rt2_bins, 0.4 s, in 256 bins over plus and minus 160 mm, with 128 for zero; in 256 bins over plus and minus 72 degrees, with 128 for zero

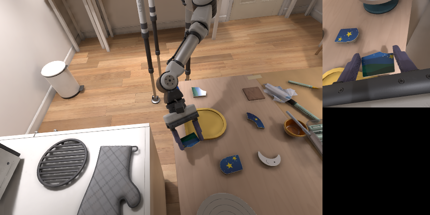R 977 224 67, 64 44 -63, 58 -81 2, 68. Base. Camera 1246 215 603, -60 -18 -78, -17 98 -9

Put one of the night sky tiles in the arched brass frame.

0 101 129 132 128 128 156 118 128 128 128
